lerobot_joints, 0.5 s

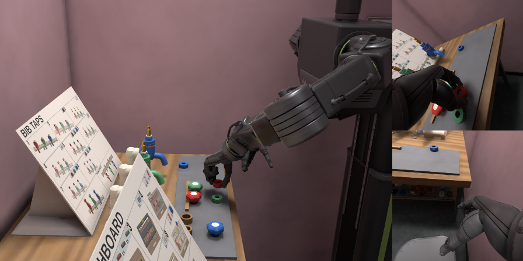R joints -54 3 10 136 24 -55 31, 207 -198 -25, -3 54 -84, 84 -44 -31, 81, tips 13 -10 103, 18 89 104, 3 90 105, -11 90 102, -24 88 86. L joints 77 41 -117 124 23 -46 67, 388 54 46, 0 0 -100, -71 70 0, 25, tips 13 -20 104, 20 -57 105, 5 -57 105, -9 -35 48, -18 -35 43. Torso joints 758. Camera 573 1100 570, -11 -94 -33, -99 10 3
{"right_j1.pos": -54.0, "right_j2.pos": 2.6, "right_j3.pos": 9.8, "right_j4.pos": 136.0, "right_j5.pos": 24.0, "right_j6.pos": -54.9, "right_j7.pos": 30.7, "right_grip.pos": 100, "right_thumb_x.pos": 12.6, "right_thumb_y.pos": -10.4, "right_thumb_z.pos": 103.3, "right_index_x.pos": 17.7, "right_index_y.pos": 89.0, "right_index_z.pos": 104.3, "right_middle_x.pos": 3.3, "right_middle_y.pos": 89.6, "right_middle_z.pos": 105.3, "right_ring_x.pos": -10.5, "right_ring_y.pos": 89.9, "right_ring_z.pos": 102.2, "right_little_x.pos": -23.7, "right_little_y.pos": 87.8, "right_little_z.pos": 85.8, "left_j1.pos": 76.8, "left_j2.pos": 41.5, "left_j3.pos": -117.2, "left_j4.pos": 123.8, "left_j5.pos": 23.0, "left_j6.pos": -46.1, "left_j7.pos": 67.2, "left_grip.pos": 31, "left_thumb_x.pos": 12.8, "left_thumb_y.pos": -19.7, "left_thumb_z.pos": 104.5, "left_index_x.pos": 20.2, "left_index_y.pos": -56.7, "left_index_z.pos": 105.2, "left_middle_x.pos": 5.5, "left_middle_y.pos": -57.0, "left_middle_z.pos": 105.2, "left_ring_x.pos": -8.5, "left_ring_y.pos": -34.8, "left_ring_z.pos": 48.3, "left_little_x.pos": -18.4, "left_little_y.pos": -34.5, "left_little_z.pos": 43.3, "t1.pos": 758.2}

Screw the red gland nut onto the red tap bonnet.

{"right_j1.pos": -53.9, "right_j2.pos": 2.6, "right_j3.pos": 9.8, "right_j4.pos": 135.7, "right_j5.pos": 24.0, "right_j6.pos": -54.8, "right_j7.pos": 30.6, "right_grip.pos": 100, "right_thumb_x.pos": 12.5, "right_thumb_y.pos": -10.3, "right_thumb_z.pos": 103.3, "right_index_x.pos": 17.8, "right_index_y.pos": 89.0, "right_index_z.pos": 104.3, "right_middle_x.pos": 3.3, "right_middle_y.pos": 89.6, "right_middle_z.pos": 105.3, "right_ring_x.pos": -10.6, "right_ring_y.pos": 89.9, "right_ring_z.pos": 102.2, "right_little_x.pos": -23.7, "right_little_y.pos": 87.8, "right_little_z.pos": 85.8, "left_j1.pos": 86.7, "left_j2.pos": 42.8, "left_j3.pos": -113.1, "left_j4.pos": 120.4, "left_j5.pos": 37.3, "left_j6.pos": -50.4, "left_j7.pos": 69.8, "left_grip.pos": 11, "left_thumb_x.pos": 13.9, "left_thumb_y.pos": -32.7, "left_thumb_z.pos": 101.4, "left_index_x.pos": 19.3, "left_index_y.pos": -51.1, "left_index_z.pos": 103.8, "left_middle_x.pos": 5.3, "left_middle_y.pos": -50.3, "left_middle_z.pos": 103.0, "left_ring_x.pos": -8.6, "left_ring_y.pos": -34.9, "left_ring_z.pos": 48.2, "left_little_x.pos": -18.3, "left_little_y.pos": -35.5, "left_little_z.pos": 42.3, "t1.pos": 759.3}
